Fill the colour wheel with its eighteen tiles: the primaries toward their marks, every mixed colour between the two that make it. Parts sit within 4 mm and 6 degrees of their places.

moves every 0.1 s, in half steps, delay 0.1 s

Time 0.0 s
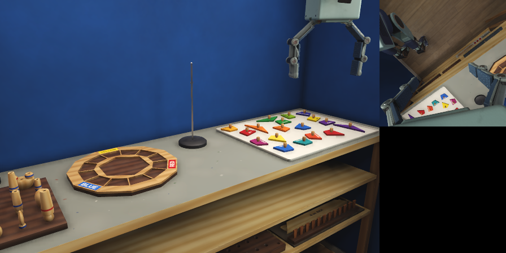C517 R577528435499600500401499486138e659443410

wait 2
Re504500509
hold
Re504500516
hold
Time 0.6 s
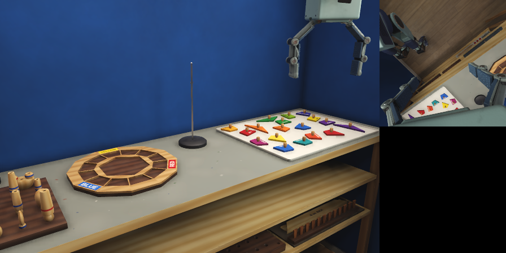C517 R577528435499600500401499486138e660443411

hold
hold
hold
hold
B501501501
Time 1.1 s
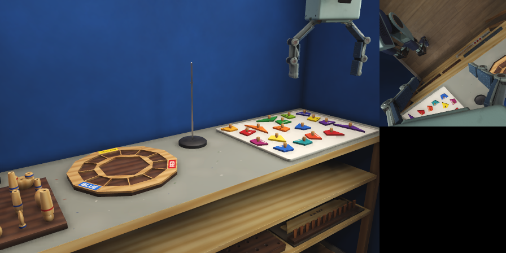C517 R577528435500600500401500486138e660443412

B506504506
B515510514
B524517522
B531523529
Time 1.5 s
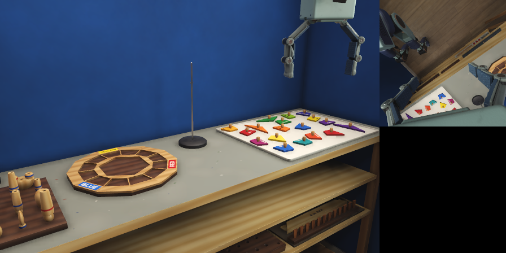C517 R574528435499600501401499484138e658443414

B538527536
B543531541
B547535545
B549537547
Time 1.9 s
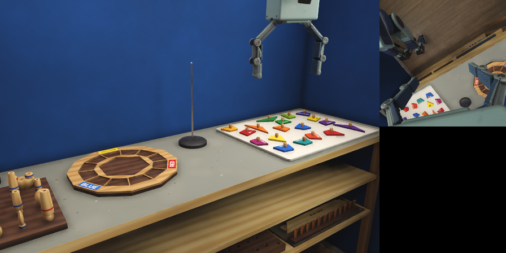C517 R553528438499600500404499472138e641443425

B549537548
B549536547
B547535545
B544533542
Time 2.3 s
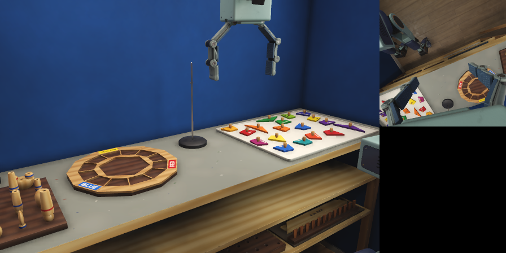C517 R528528436499600500409500458138e617443437

B538529537
B532524532
B526518525
B518512517
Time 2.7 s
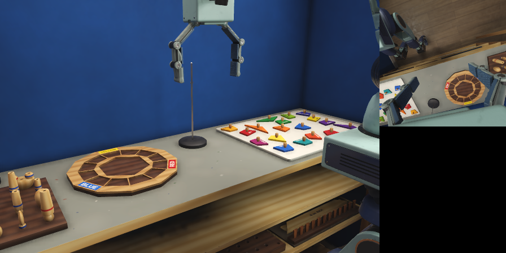C517 R509528433500600500414500448138e596443443

B509506509
hold
hold
hold
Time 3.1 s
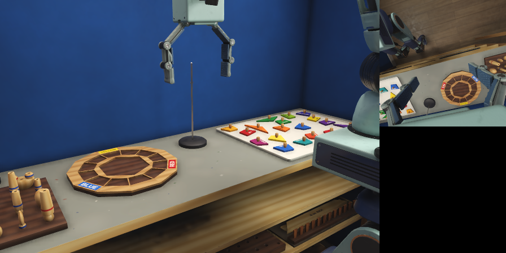C517 R505528432500600500416500446138e591443445

hold
hold
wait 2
Re497502514
Re496502523
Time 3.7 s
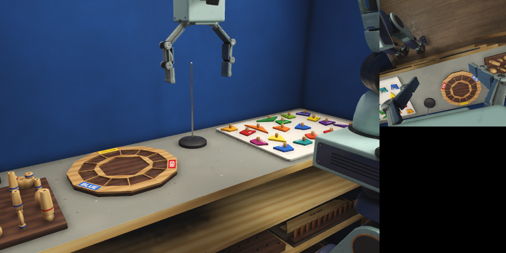C517 R505528432499600500416500446138e591443445

Re495502526
Re495504526
Re495504526
Re494504528
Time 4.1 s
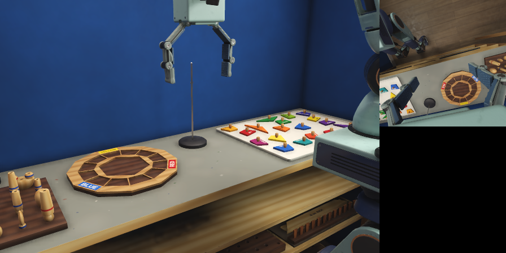C517 R505528432499600500416500446138e590443450

Re493506531
Re492508533
Re491510536
Re490512539
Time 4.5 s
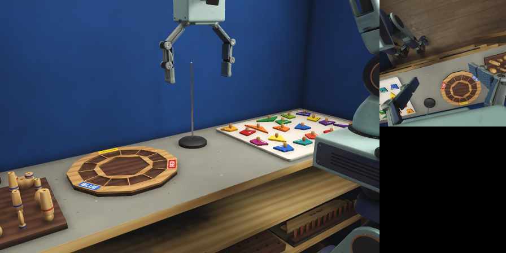C517 R505528432499600500416500446138e588445457

Re487514542
Re484516545
R500500500e483520548
R502500504500500500460e486522545
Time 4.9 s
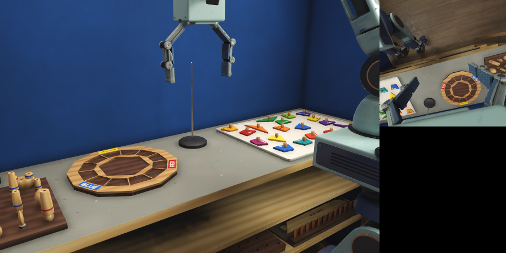C517 R505528432499600501416500446138e586447466

R507502512500502500460e501510530
R519506525500504500460e523496514
R533510545501506502460e549484508
R548514565503508501460
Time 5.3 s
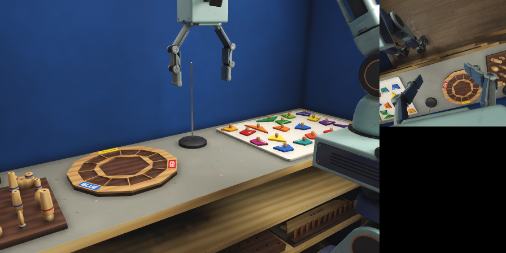C517 R508529436499600501414499448114e586450473

R558516580503512501460
R563518587503516501460e585476491
R567520591503518501460e578488507
R566520594504520500466e573496516
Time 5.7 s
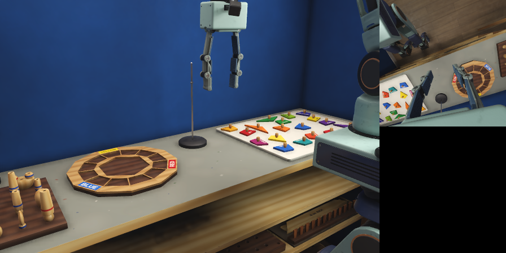C517 R521533453497600503410499457056e604444472

R568522598504524500500e572502518
R573522600506528500500e573506520
R573522600506528500500
R574524602506528500500
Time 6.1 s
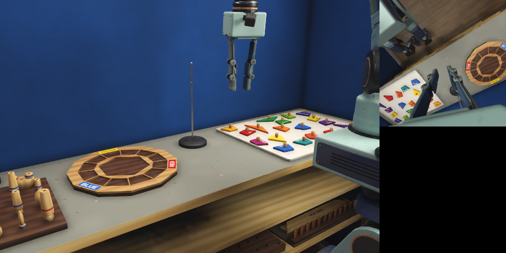C517 R536538475497600507403499474029e621444476

R571526601506526500500
R571526601506526500500
R573524600508528499500
R573526600507528497500e540510499
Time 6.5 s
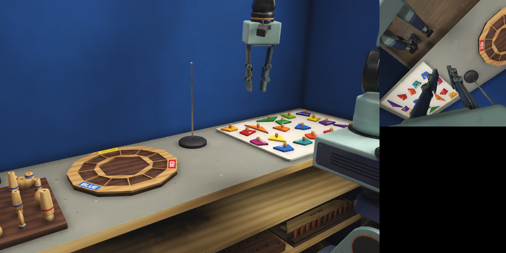C517 R550543494498599510400499491029e635447480

R571526601507528497500e532508500
R572528602508528499500e527506498
R573528600508528499500
R573528600507528497500
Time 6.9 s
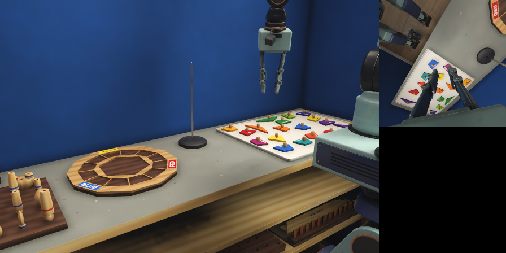C517 R566549516501599515401499513029e644449480

R571528601507528497500e506508510
R569528601507526497500e507514523
R571530601507526497500e505516528
R571530601507528497500e505520533
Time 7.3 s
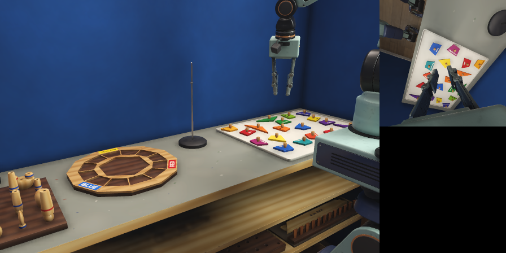C517 R582555538506598518406500533029e646452483

R574532602507528497500e505526539
R571532601507528495500e505530545
R570534599509528494500e504534548
R571536601509528494500e505538550
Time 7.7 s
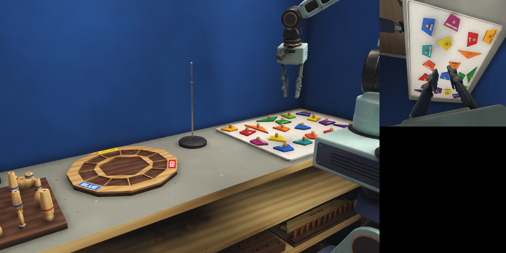C517 R600563562513597520416500554029e648458492

R571536601507526495500e502544553
R571536601507526495500e500548554
R570538599507528495500e497554555
R570540597506528493500e492560555
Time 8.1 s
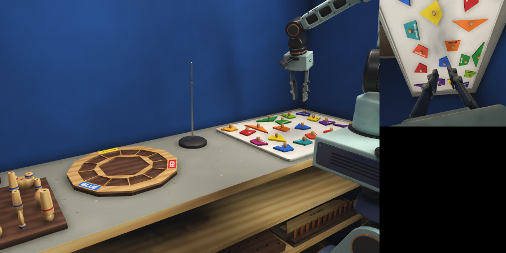C517 R616571584520596520429500570029e650468503

R570544599506526493500e488566557
R568546598506524493500e487572557
R567548596507522495500e484578556
R567552596505518496500e477588555
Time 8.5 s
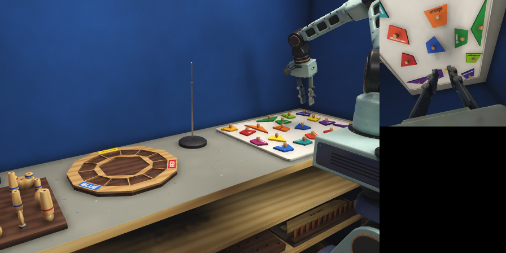C517 R631581604527595518444501583029e648483516

R559552586505514496500e473590550
R548550571504512494500
R534538553505508496500
R520526533
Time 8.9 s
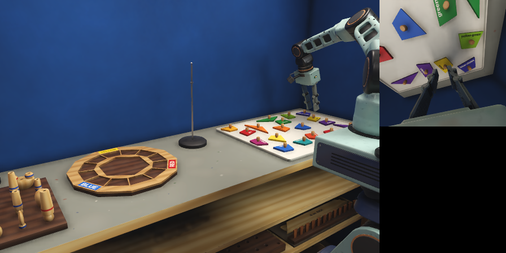C517 R643592621531594515453501588029e643503527

R509512518503502497500
hold
hold
hold
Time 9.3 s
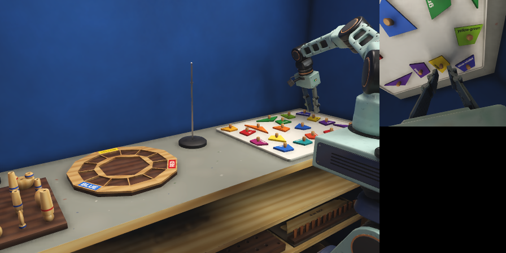C517 R645594624532593516455501589029e640510529

hold
hold
R506516500
R511532500
R508534499
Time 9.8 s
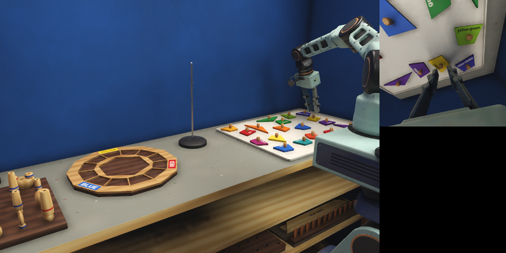C517 R646595624532593516455500589029e640510529

R502526499
R500514500
hold
R500500500
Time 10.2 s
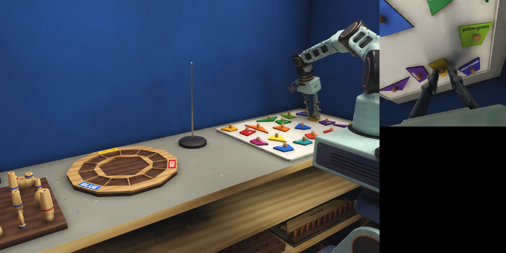C517 R647601624532593516455500589029e640513530

R500500500501498502471
hold
R500500500500500500500
hold
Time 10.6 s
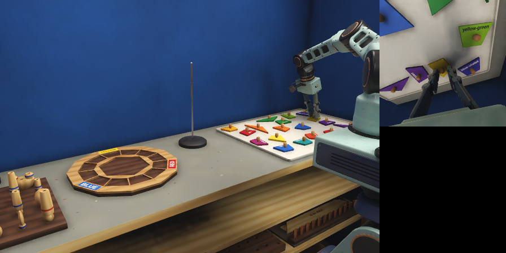C517 R647601624531593517454500589021e641512530

R500500500
hold
hold
hold
R500486500
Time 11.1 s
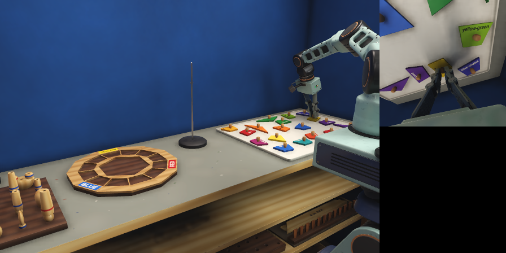C517 R647601624532593517454500589012e641512530

R497472497
R485452484500496500500
R470440469500490500500e523434478
R445444445500480500500e531416464
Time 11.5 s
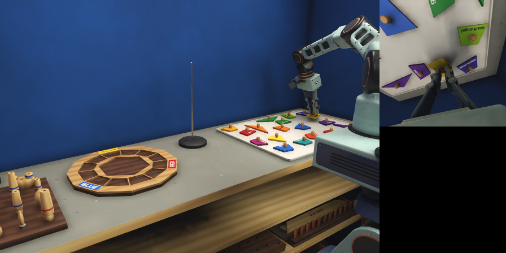C517 R645596623532593517453500588012e642507528

R424464425498472501500e527410455
R414480412498464501500e521416455
R412490411496458502500e515430457
R412496411496456502500e509440459
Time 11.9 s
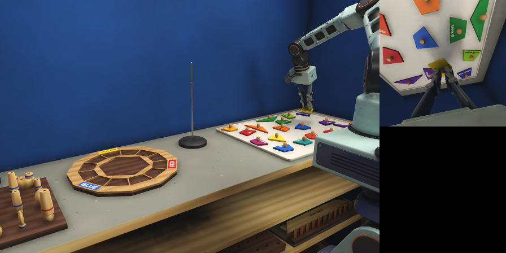C517 R630587608528593524436499577012e647488519

R410498411496456502500e503448464
R410500411498456501500e498456468
R411502413498456501500e495462472
R410500411498456501500e489466474
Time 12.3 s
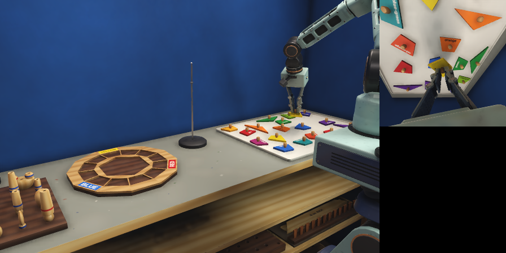C517 R611586588519593532414500551012e648475510

R410500411496458502500e487470477
R410500411496456502500e484474483
R411500413498456501500e484478487
R411500413498456501500e481482490
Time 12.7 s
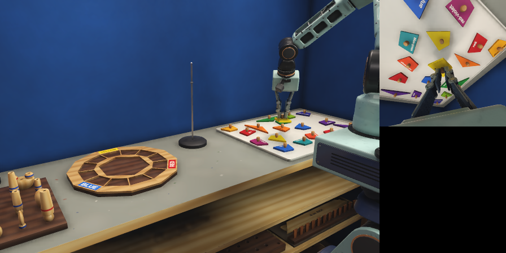C517 R591586568507593535402500520012e644468505

R413500412498456501500e478486494
R423500421498460501500e478490498
R434500434498466501500e480494499
R454500456499476503500e487498501
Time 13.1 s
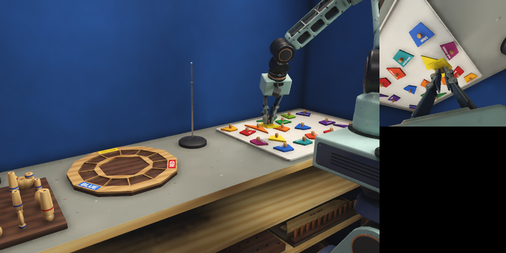C517 R573586549496593535401501487012e639464504

R472500475499486503500e492500501
R487500488e497502503
R497500497500498500500
hold
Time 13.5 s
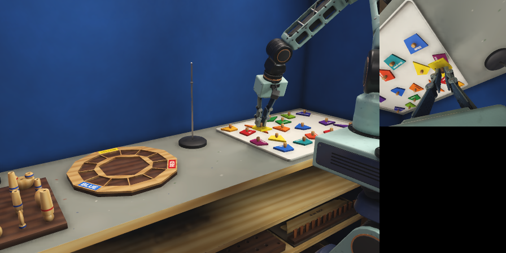C517 R566586543491594534403500475012e637464504

hold
hold
hold
B499502500
B499508500
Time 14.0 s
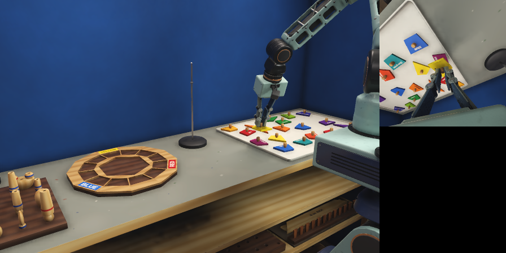C517 R566586543491594534403500475012e637464504

B498517500
B498524500
B497527500
B498527500
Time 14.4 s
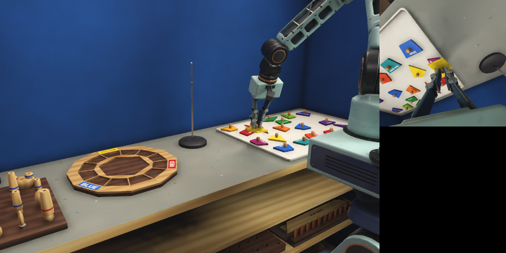C517 R560586538491593534403500475012e632464500

B498523500
B498517500
hold
hold
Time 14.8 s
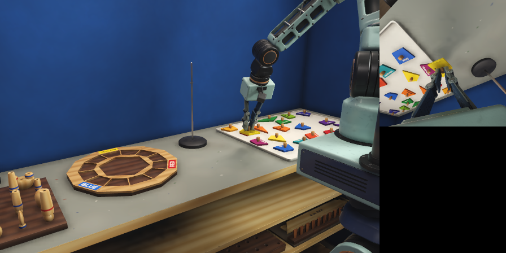C517 R553586532491593534403500475012e624464493

hold
hold
R497500499
hold
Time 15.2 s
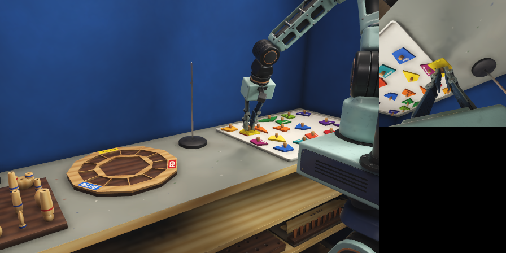C517 R553586532491593534403500475012e624464493

hold
R487498495500496500500
R469498489500488500500
R440498481500478500500
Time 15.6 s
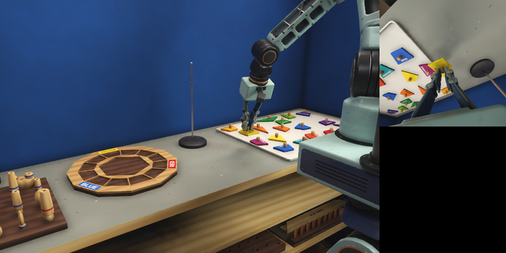C517 R551586531490593534404500472012e623464494

R414498474500470500500e464520528
R391498471500462500500e452530537
R378500472500458500500e443536540
R373500474501454502500e436540539
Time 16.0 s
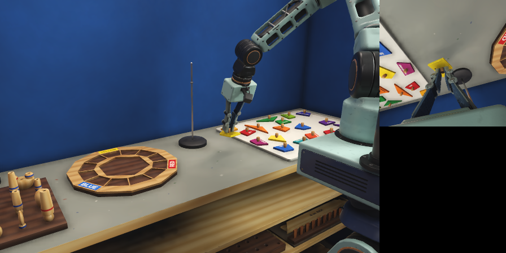C517 R530586526483594531414500450012e615468499

R371500475499454503500e435546537
R372500477499454503500e432550534
R368500478501454502500e428556531
R371500479501454502500e424560526
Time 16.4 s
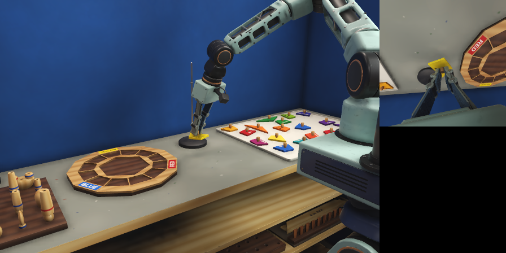C517 R505586521474594523433500426012e600478508

R370498482501454502500e421562519
R370498484501454502500e417566512
R371500485501454502500e411570504
R371500490501454502500e406572493
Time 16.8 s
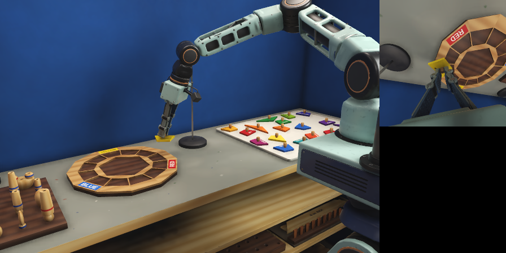C517 R473586516468594511467500406012e582492512

R370502493502454504500e397576481
R378504498502460504500e396570467
R387508503502466504500e396566452
R405516511503474503500e403560442
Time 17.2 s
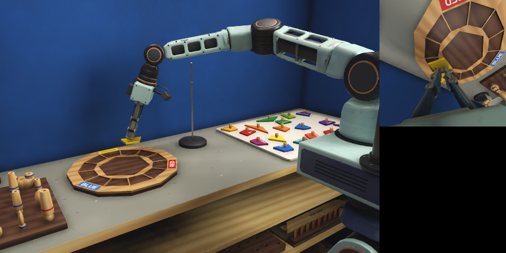C517 R445586514466594499500499400012e559509508

R425524517503484503500e412558437
R442526517503490503500
R464526512503494501500
R483520511503496501500
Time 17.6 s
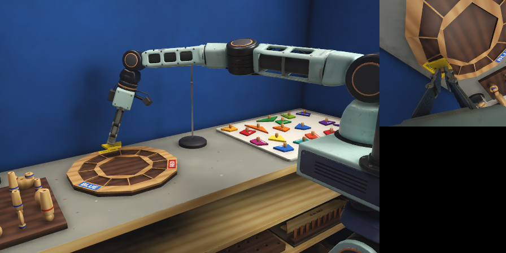C517 R430592516466594495512499401012e539522493

R492516507
R497512503
hold
hold
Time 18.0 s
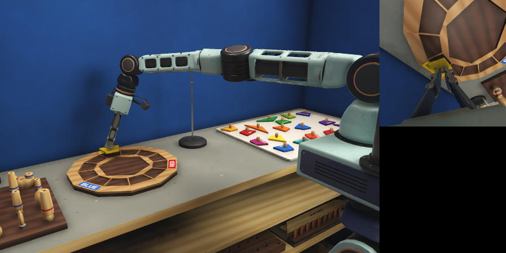C517 R428595517465594495514500401012e534526488

hold
hold
R500502500500496500500
R502504499500492500500
R504506498500490500500
